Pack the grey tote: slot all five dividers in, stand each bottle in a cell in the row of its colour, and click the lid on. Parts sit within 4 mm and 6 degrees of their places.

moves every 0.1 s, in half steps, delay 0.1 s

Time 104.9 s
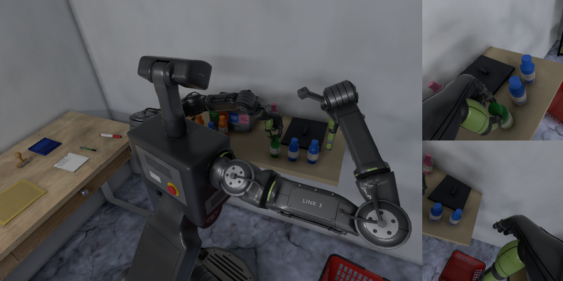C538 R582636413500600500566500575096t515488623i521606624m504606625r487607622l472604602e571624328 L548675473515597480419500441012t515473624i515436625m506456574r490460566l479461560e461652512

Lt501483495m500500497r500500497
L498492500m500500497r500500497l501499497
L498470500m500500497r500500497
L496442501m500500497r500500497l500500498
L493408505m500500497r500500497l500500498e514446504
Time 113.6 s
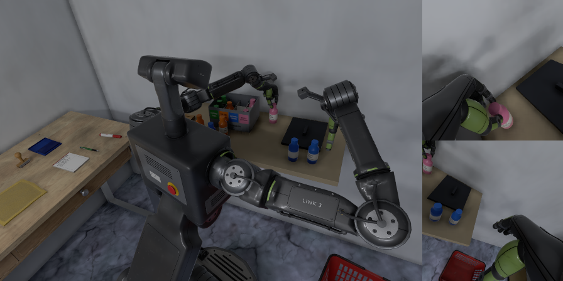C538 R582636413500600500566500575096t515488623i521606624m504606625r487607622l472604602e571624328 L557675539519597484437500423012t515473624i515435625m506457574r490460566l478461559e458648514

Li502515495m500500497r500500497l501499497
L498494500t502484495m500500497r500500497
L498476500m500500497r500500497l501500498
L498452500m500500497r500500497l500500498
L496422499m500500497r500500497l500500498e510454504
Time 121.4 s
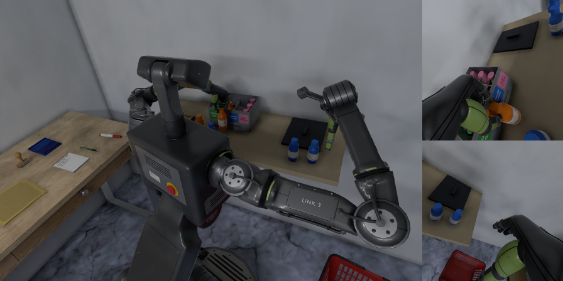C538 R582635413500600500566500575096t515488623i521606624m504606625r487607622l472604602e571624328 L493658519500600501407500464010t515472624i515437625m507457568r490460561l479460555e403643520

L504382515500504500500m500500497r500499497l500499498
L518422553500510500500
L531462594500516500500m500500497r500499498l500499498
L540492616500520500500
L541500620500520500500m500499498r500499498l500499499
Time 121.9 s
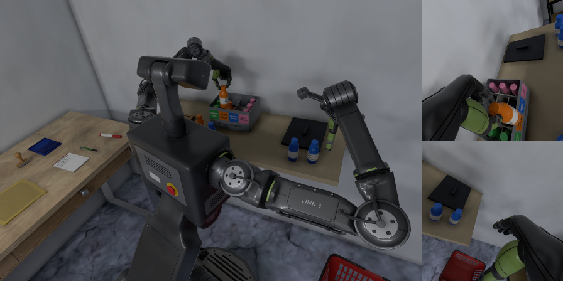C538 R582635412500600500566500575096t515488623i521606624m504606625r487607622l472604602e571624328 L498640533500600500404500473010t515472624i515437625m507457564r490459558l478459552e413637523

L540502614502520500500
L536500605502518498500
L527502581502514498500
L517502557502510498500
L507500530
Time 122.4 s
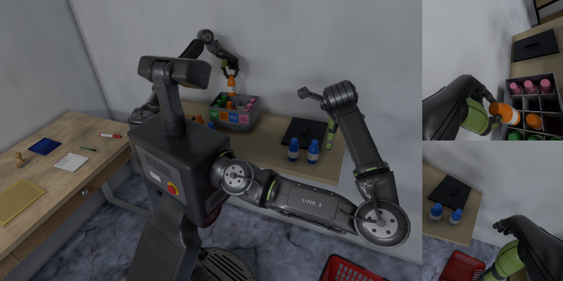C538 R582636413500600500566500575096t515488623i521606624m504606625r487607622l472604602e571624327 L508641561500600499401500490010t515472624i515437625m507456563r490458556l478458551e433631523

L501498508
hold
L498498500502500500500
L498498500
L498498498
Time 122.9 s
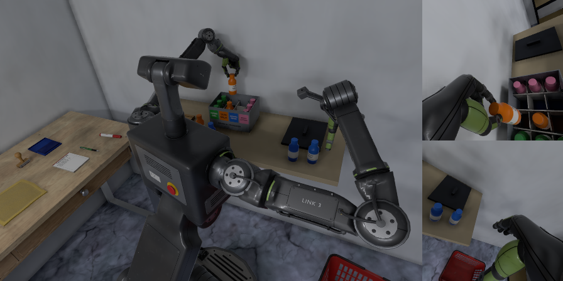C538 R582635413500600500566500575096t515488623i521606624m504606625r487607622l472604602e571624327 L508642562500600500400500490010t515472624i515437625m507456563r490458556l478458551e434631523

L496506497
L496518497e488508502
L496536499
L496554499
L498570498
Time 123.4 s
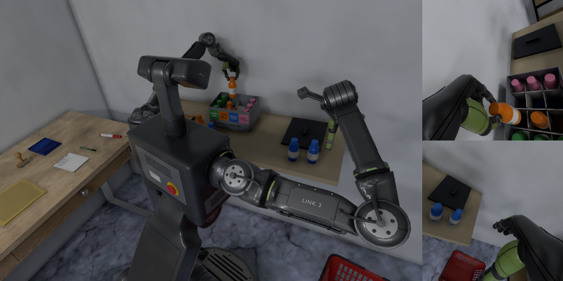C538 R582635413500600500566500575096t515488623i521606624m504606625r487607622l472604602e571624327 L508648562500600500400500490010t515472624i515437625m507456563r490458556l478458551e431633524

L498578498
L496580497
L496572497502500498500
L497556495
L497534495502500498500
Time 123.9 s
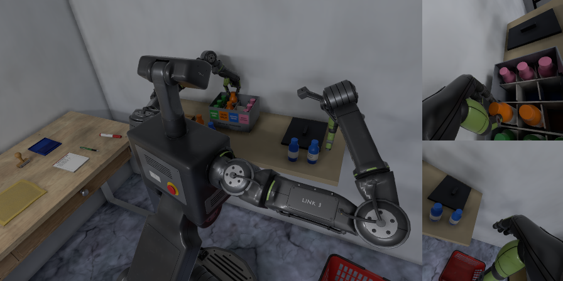C538 R582636413500600500566500575096t515488623i521606624m504606625r487607622l472604602e571624327 L508669562500600501400500490010t515472624i515437625m507456563r490458556l478458551e425646523

L496514497
hold
hold
hold
L498500498
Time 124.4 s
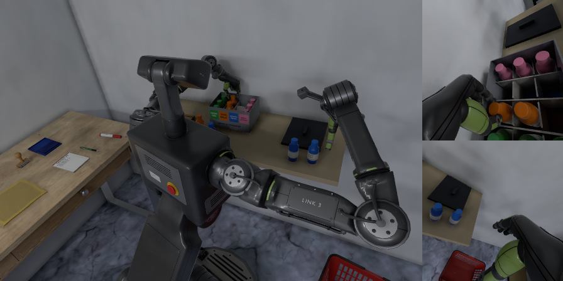C538 R582635413500600500566500575096t515488623i521606624m504606625r487607622l472604602e571624327 L508672561500600502400500490010t515472624i515437625m507456563r490458556l478458551e424648522

L498504498
L498506500
L498506500t502488497i502512497r500499500
Lt501496499i501504499
L498500498t500501500i500499500r500501500
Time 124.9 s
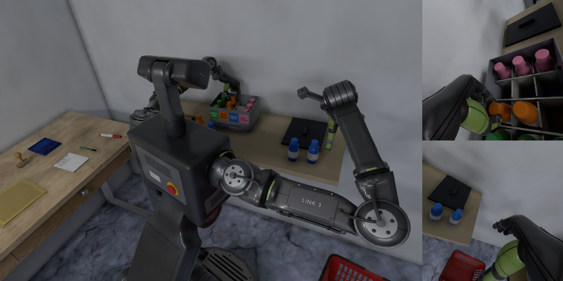C538 R582636413500600500566500575096t515488623i521606624m504606625r487607622l472604602e571624327 L508673561500600502400500490011t515472624i515436625m507456563r490458556l478458551e424649522

Lt500503500i500497500r500501500
hold
Lt500502500
L498494500
L498474500
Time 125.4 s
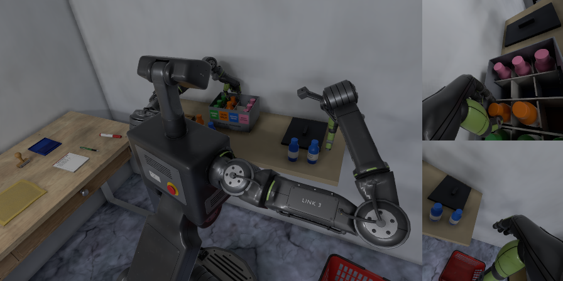C538 R582636413500600500566500575096t515488623i521606624m504606625r487607622l472604602e571624327 L508673561500600502400500490016t515475624i515433625m507456563r490458556l478458551e424649522

L495452495502502498500t500505500i500494500m500501505r500501502l500501503
L486438475502506498500t500506500i500492500m500502507r500501506
L473442453500512500500m499501507l501503504e473478504
L457466424498520502500t500503500i500496500m499500506l501502503
L443496402498528502500m499499504r500500502l501501503
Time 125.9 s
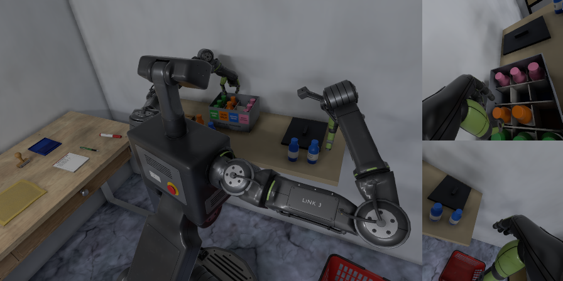C538 R582636413500600500566500575096t515488623i521606624m504606625r487607622l472604602e571624327 L503661552501600503400501499024t515481624i515425625m506457571r490459562l479461556e418644523

L439512391498530502500m500499503r500500502
L439514389498530502500l500500502
L439514387498530502500r500500502l500500502
L439512389496530501500r500500502
L440512393496530501500e434492479
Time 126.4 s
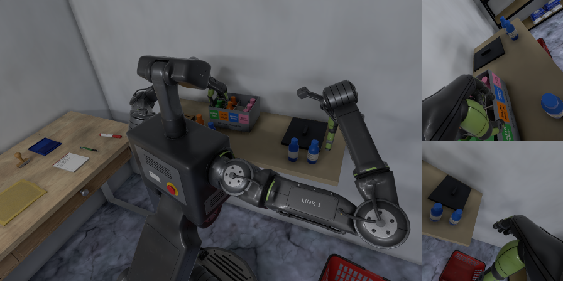C538 R582635413500600500566500575096t515488623i521606624m504606625r487607622l472604602e571624328 L489664526500600502403500523026t515481624i515425625m506456574r490460565l479461559e402648519

L445514400498528502500
L461520429498520502500
L478524460496512499500
L491516482
hold
